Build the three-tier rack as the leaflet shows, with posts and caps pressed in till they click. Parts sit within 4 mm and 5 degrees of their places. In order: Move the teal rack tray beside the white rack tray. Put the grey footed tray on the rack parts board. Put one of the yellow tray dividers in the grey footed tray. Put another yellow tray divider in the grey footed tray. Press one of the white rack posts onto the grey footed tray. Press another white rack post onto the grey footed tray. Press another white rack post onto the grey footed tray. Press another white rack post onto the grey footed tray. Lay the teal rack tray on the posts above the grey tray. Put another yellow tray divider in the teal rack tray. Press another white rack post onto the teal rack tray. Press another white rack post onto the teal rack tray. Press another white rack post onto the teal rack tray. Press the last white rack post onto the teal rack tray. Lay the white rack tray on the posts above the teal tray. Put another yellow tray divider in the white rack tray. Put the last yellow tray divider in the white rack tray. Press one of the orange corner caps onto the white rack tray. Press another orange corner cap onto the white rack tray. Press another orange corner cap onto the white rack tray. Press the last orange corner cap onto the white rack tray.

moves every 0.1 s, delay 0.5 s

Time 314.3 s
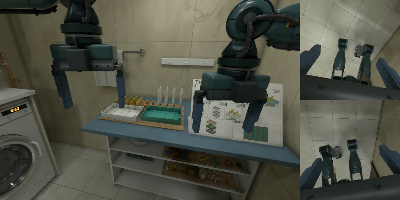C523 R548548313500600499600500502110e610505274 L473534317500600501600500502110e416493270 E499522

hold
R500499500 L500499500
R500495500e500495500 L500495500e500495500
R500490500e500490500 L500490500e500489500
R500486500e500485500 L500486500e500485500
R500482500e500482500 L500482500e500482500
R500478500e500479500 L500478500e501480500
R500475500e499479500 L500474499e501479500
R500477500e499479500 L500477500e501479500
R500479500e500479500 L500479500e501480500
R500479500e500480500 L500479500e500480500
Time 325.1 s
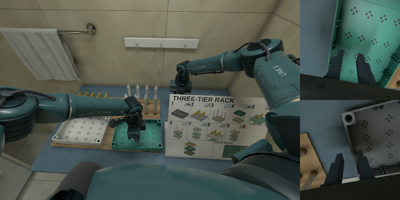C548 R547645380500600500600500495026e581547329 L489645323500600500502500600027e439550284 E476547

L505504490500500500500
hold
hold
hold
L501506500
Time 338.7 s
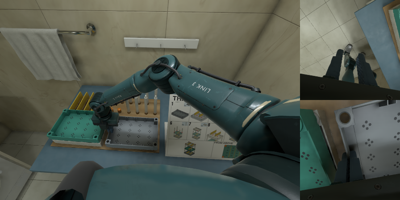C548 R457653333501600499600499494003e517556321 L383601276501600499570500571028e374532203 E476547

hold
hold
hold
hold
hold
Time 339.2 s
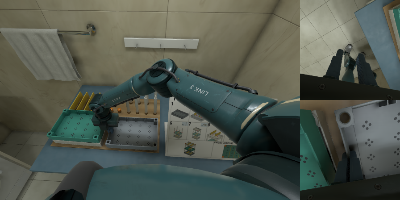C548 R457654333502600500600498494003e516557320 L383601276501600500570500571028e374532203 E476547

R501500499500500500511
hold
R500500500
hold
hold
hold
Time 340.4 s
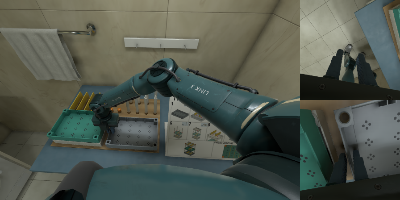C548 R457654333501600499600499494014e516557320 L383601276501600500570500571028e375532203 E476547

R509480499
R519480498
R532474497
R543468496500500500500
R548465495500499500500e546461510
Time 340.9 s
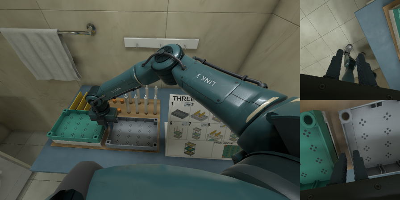C548 R457643333501600500600499494014e519548323 L383601276501600500570500571028e374532203 E476547

R550464495500499500500
R551465495
R551465495500499500500
R551465495
R553464495e563489488
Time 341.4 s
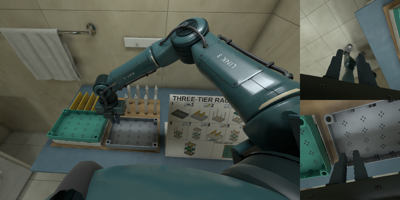C548 R471628332501600500600499494014e534534330 L383601276501600500570500571028e375532203 E476547

R552464495500499499500e564494483
R553464495
R551466495e561504473
R549467495499499499500e557513471
R542471496
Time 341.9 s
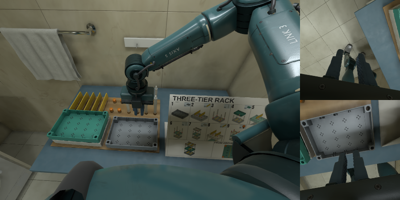C548 R501606328499600500600501496014e571516328 L383601276501600500570500571028e375532203 E476547

R535476496
R527482497
R519487498
R510493500
hold
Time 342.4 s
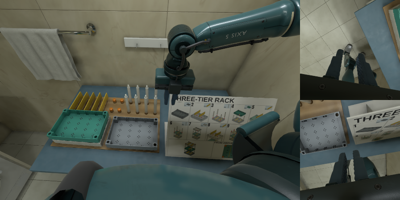C548 R526589326499600500600501497014e599518316 L383601276501600500570500571028e374532203 E476547

hold
hold
hold
B501504495
B503510485
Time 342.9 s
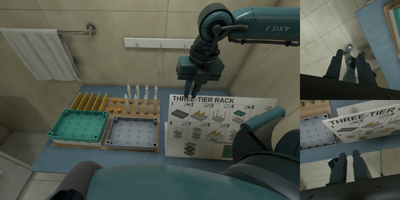C548 R539580324499600500600501498014e612523307 L383601276501600500570500571028e374532203 E476547

B506517475
B508522467
B510527461
B511531456
B512532453
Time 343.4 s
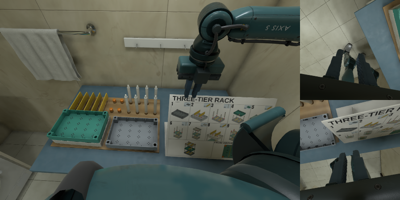C548 R539580324499600500600501498014e611523306 L382601276501600500570500571028e373532204 E476547

B511531453
B511530456
B510527460
B508523466
B506517474
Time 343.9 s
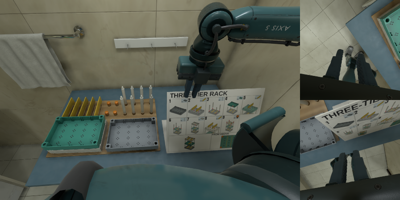C548 R539580324499600500600501498014e611523305 L383601276501600499570500571028e372532205 E476547

B504511484
R501500500 B501504493
B500501491
B500500480
B501501465
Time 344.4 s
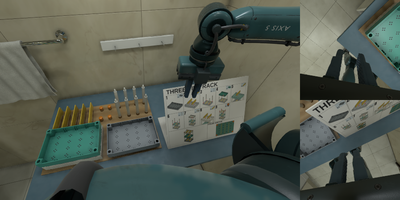C548 R539580324500600500600500498014e612523306 L383601276501600499570500571028e374532204 E476547

B501502452
B502503442
B502503434
B502502430
B502502430
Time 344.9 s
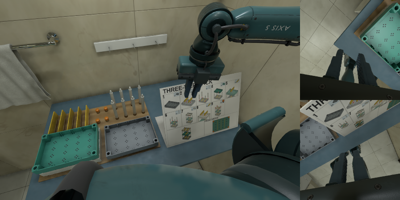C548 R539580324500600500600500498014e612523307 L383601276501600500570500571028e375532203 E476547

B502503432
B501503437
B501502446
B501501458
B501501470
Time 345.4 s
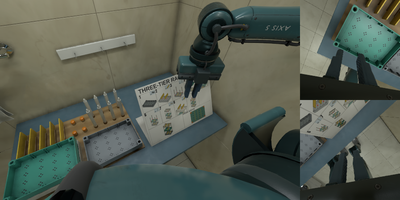C548 R539580324499600500600501498014e614523304 L383601276501600499570500571028e374532206 E476547

B501500485
hold
hold
hold
hold
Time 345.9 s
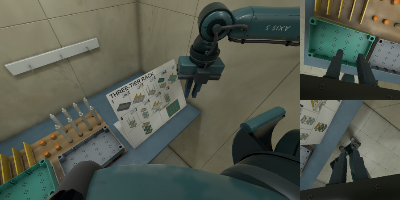C548 R539580324499600500600501498014e612523306 L383601276501600499570500571028e374532204 E476547

hold
R500503500 L500503500
R500509500e500509500 L500509500e500509500
R500517500e500518500 L500517500e500517500
R500522500e500522500 L500523500e500522500
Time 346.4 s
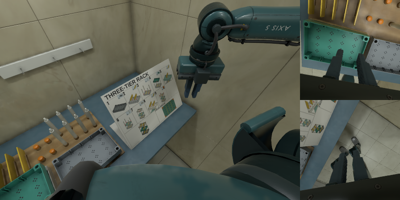C548 R539580324499600500600501498014e612523307 L383601276501600499570500571028e375532203 E476547

R500524500e500522500 L500524501e500522501
R500525500e500522500 L500524500e500522501
R500523500e500522500 L500523500e500522500
R500521500e500522500 L500521500e500522500
R500519500e500521500 L500519500e500521500
R500516500e500519500 L500516500e500519499
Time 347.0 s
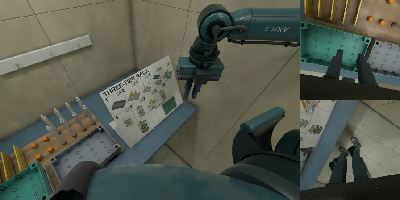C548 R539580324500600500600500498014e612523307 L383602276501600499570500571028e374532203 E476547

R500508500e500512499 L500508500e500513499
hold
hold
hold
hold
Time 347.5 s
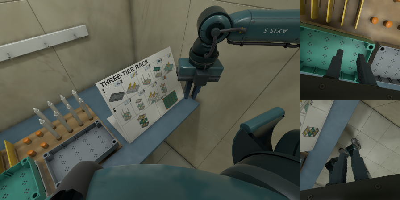C548 R539581324500600500600500498014e612524307 L383602276501600499570500571028e374533203 E476547

hold
E511500
E536500
E570500
E602500
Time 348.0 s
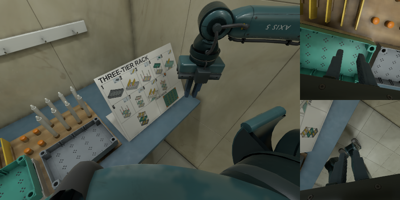C548 R539579324499600500600501498014e612522307 L383601276501600500570500571028e375532203 E476547

E623500
E632500
E625500
E603500
E569500
hold
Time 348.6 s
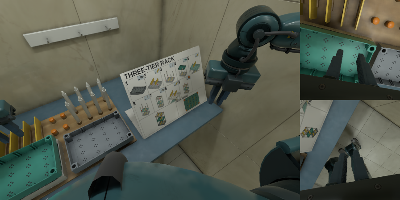C548 R562579313499600500596501473014e628523278 L398601305501600499586500551028e373532236 E490547

hold
hold
hold
hold
hold
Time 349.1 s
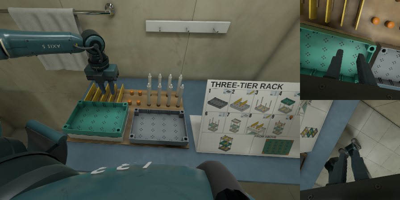C548 R602579262500600500561501421014e634523195 L466601354500600499599500490028e404532314 E527547

L500501501
L501507504
L503515509
L506526516
L508534520
L507534520501501500500
L506530517
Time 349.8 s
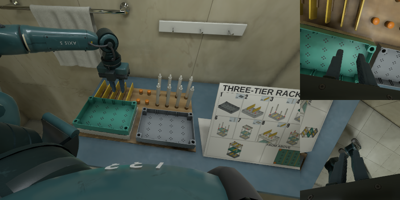C548 R603579260500600500559501419014e633523191 L470601355500600499599500487028e407532317 E529547

L504523513
L503516510
L502509505
hold
hold
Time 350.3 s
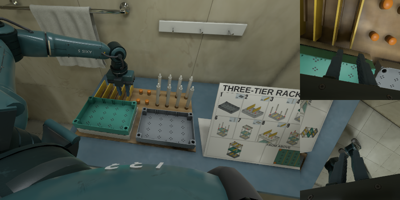C548 R603579260500600500559501419014e633522191 L473618365500600499599500486028e417535325 E529547

hold
L500504507
L501509513500500500487e510500505
L501515514
L501520513501500499500
L501520508
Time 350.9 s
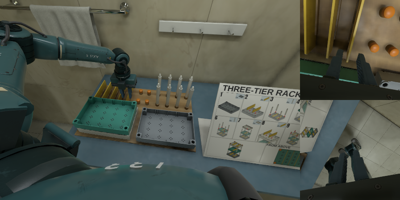C548 R603579260500600500559501419014e633523191 L474623368500600500599500486028e420537327 E529547

L500516503500500500500
L500509500
hold
hold
L499500500500500500485
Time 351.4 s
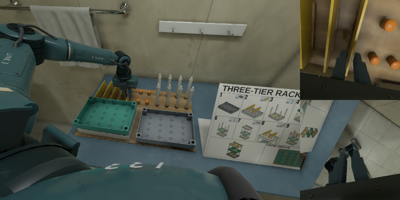C548 R603580260500600500559500419014e633523191 L474631374500600500599500486015e426540329 E529547

hold
L500500500
hold
hold
hold
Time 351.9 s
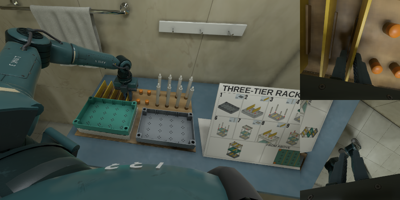C548 R603580260500600500559501419014e633523191 L475634374500600500599500486015e427542330 E529547

L500492500
L500484501
L504479507
L509476513
L518467516
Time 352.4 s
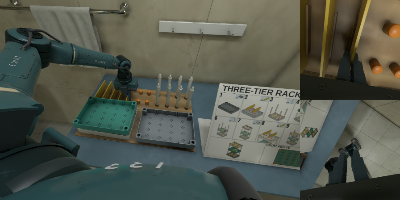C548 R603580260500600500559501419014e633523191 L475634374500600500599500486004e427542330 E529547

L524459514
L525461497e511480503
L523469477e501481499
L520481457
L517492444
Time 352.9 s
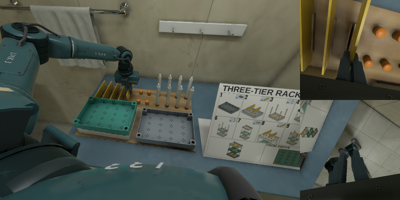C548 R603580260500600500559500419014e633523191 L479621379501600500599499486003e429537331 E529547

L517499439
L518504437499499501500
L520508437
L522509440e517497506
L528510444
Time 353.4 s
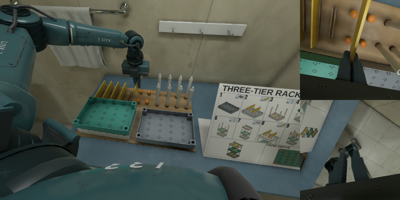C548 R603580260500600500559500419014e633523191 L491607364501600501599500486003e428530330 E529547

L535510448
L543509458
L549508472
L548507487e552505504
L541507500e542505500
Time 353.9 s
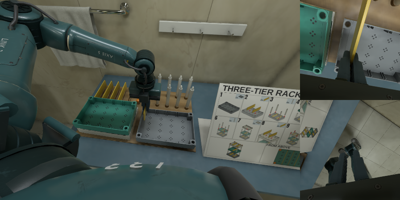C548 R603580260500600500559500419014e633522191 L502610333500600501599500487003e431528331 E529547

L529510506e527506499
L517513506
L506508504
L501502502
L500500501
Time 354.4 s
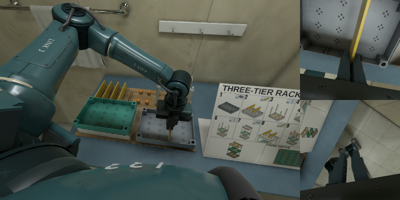C548 R603580260500600500559500419014e633523191 L529615318500600500599500487003e462531336 E529547

hold
hold
L502501500
L503501500501501501500
L503502501
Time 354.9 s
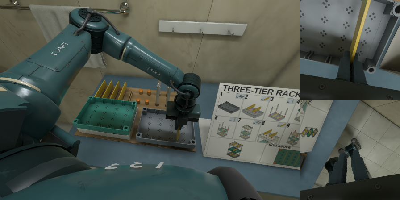C548 R603579260500600500559501419014e633522191 L533618320500600500599500487003e467533336 E529547

L503503501
L501506500
L500508500
L500512500
L500514500
L500514500
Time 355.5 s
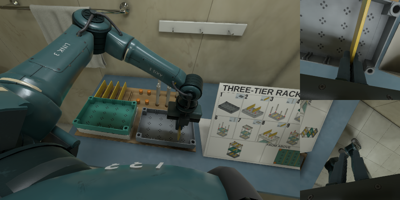C548 R603579260500600500559501419014e633523191 L535619320499600501599501486003e469534336 E529547

L500513500
L500510500
L500508500
hold
hold
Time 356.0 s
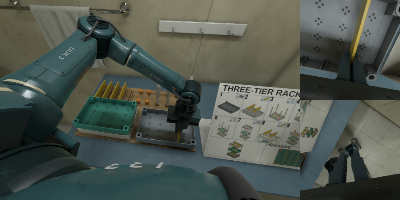C548 R603579260500600500559501419014e633523191 L535626320499600501599501486003e470537335 E529547

hold
L500500500500500500511
hold
hold
hold
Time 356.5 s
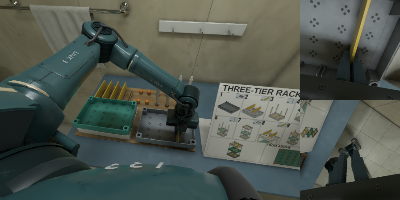C548 R603579260500600500559501419014e633522191 L535629320499600501599501486003e471540335 E529547

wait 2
L500492500500500500514
L500482501
L498473502
L494470504
L486475513
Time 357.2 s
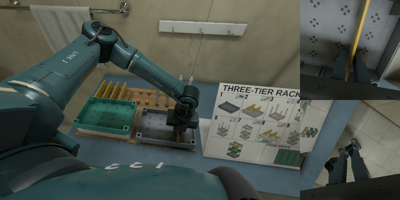C548 R603579260500600500559501419014e633522191 L535629320499600501599501486014e471540335 E529547

L476482523
L466486532e459490500
L459489538e453490497
L455491539500500500500
L452493539
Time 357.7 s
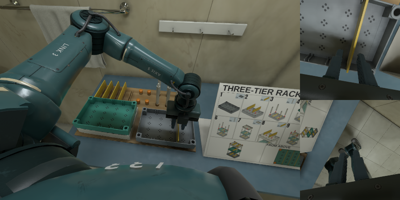C548 R603579260500600500559501419014e633523191 L533617321500600501599501486028e467534336 E529547

L451498537500500500500
L450502536
L450506534500500500500e463504486
L449510533e468505486
L451514531e473508487
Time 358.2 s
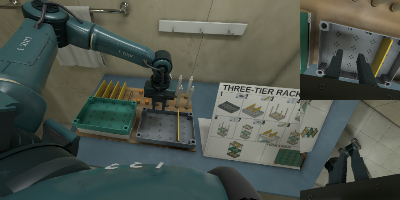C548 R603579260499600500559501419014e633522191 L511610340500600501599500486028e444529335 E529547

L454518528e479510489
L461518524e486508492
L468516519e490507494
L478514513e494505496
L485512510e497503498
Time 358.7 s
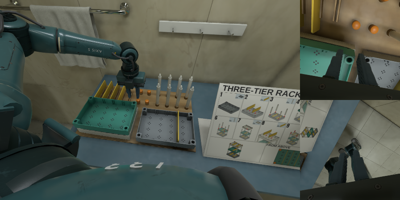C548 R603580260500600500559501419014e633523191 L480615361500600500599500486028e419533326 E529547

L493506506e499501499
L499502502500499500500
L501500500
hold
L500500501
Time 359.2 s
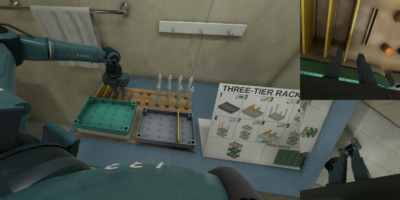C548 R603580260500600500559501419014e633523191 L464623370500600500599500486028e414537323 E529547

L501504505
L502509509500500499487
L502514510
L501519509
L501518505
L500515502
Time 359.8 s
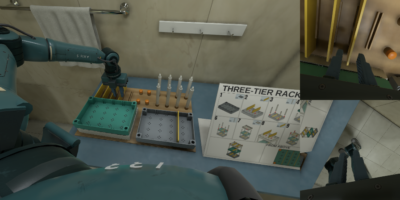C548 R603580260500600500559501419014e633523191 L463624371500600500599500486028e415538324 E529547

L500508500
L500502500
hold
L500500500500500500485
hold
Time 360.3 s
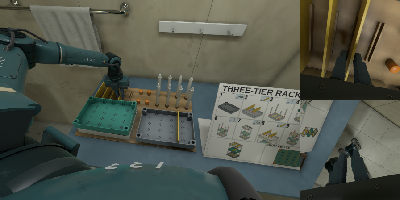C548 R603580260500600500559500419014e633523191 L464632375501600500599499486015e419541326 E529547

hold
hold
hold
hold
L499492500
L501484500
